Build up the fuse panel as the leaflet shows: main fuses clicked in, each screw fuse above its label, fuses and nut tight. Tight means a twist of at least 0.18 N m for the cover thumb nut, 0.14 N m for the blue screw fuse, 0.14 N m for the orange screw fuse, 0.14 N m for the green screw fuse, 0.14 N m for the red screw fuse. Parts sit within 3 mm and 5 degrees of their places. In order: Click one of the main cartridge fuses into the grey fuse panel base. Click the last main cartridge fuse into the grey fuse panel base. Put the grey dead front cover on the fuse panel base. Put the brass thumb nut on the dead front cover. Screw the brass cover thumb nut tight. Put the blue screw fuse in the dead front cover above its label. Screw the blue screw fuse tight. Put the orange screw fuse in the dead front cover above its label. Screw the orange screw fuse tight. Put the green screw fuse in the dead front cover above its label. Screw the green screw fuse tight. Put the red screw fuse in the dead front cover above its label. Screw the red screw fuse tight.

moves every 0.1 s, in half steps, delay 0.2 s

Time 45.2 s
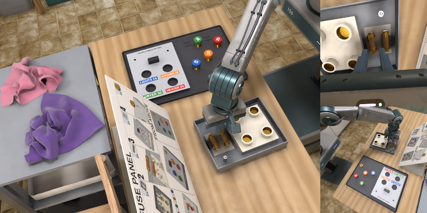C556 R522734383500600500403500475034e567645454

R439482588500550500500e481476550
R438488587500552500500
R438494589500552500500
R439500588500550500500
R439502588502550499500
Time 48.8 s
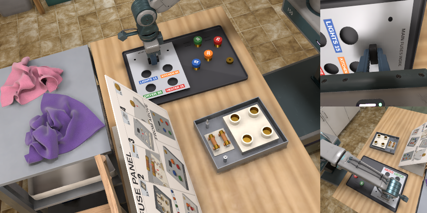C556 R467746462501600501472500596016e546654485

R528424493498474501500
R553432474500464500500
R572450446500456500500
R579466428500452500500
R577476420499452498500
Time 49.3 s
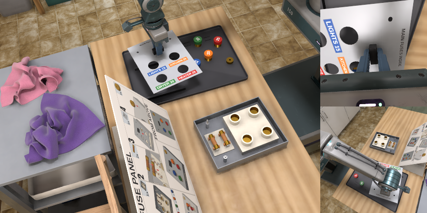C556 R477729456500600501448499585016e555639486

R573486418499452498500
R571490412499452498500
R568494411500454500500
R565496411500454500500
R564500409499452498500
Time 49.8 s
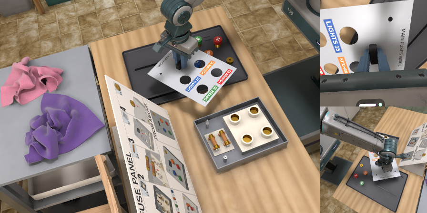C556 R497726433500600501415499553016e564631479

R562502408499452498500
R562508408499454498500
R560510405499454498500
R554512404499452498500
R551514407500452500500
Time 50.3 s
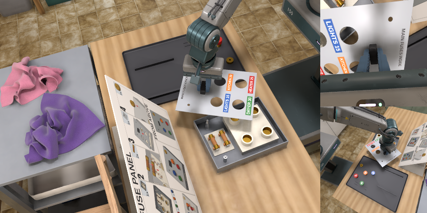C556 R514728408500600501401500511016e567633468

R545518409500454500500
R541520412499456498500
R530520428499464498500
R521516446500476500500
R512508470500488500500
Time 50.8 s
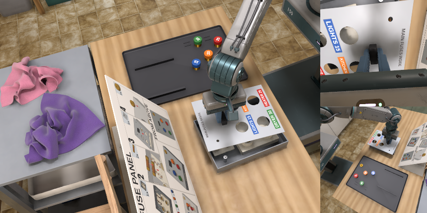C556 R525733384500600501405501469016e568644455

hold
R498496501
hold
hold
R501502502
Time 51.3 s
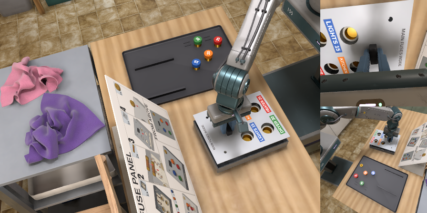C556 R526735380500600501407500464016e568647452

R501506502502498499500
R500508500
R500508500
R501508502
R501510502
R498510501
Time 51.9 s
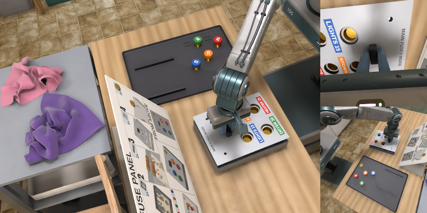C556 R526737380500600501407501463016e568648451

R501508502
R501506502
R500508500
R500510500
R501508502
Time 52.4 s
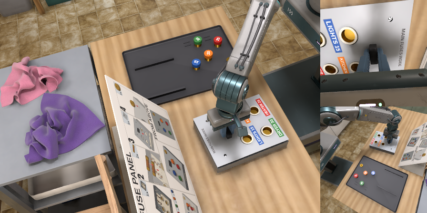C556 R526740380500600501407501464016e567650451

R501504502
hold
hold
R500500500500500500515
R500496500500500500511
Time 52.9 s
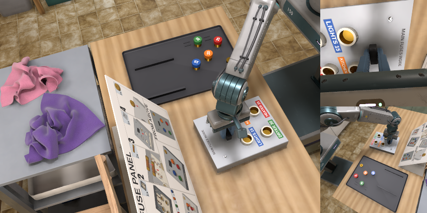C556 R526742380500600501407501464016e567650451

R498478501
R500456503500502500500
R502436516500512500500
R504430535500524500513
R508442565500540500500
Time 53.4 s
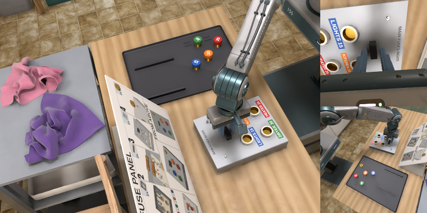C556 R526734381500600501406501467027e568646453

R512462593500552500500
R514482609500558500500
R515496613500558500500e525432567
R514506611502558499500
R514512611500558497500
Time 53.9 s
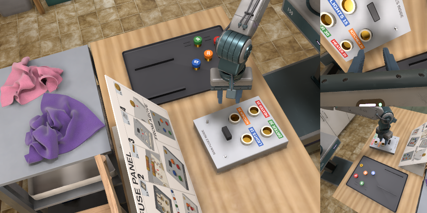C556 R529725405500600501401500513040e575625469

R514516609500558500500
R512520610500558500500
R513526607500558500500
R513530607502556499500
R513532601502552499500
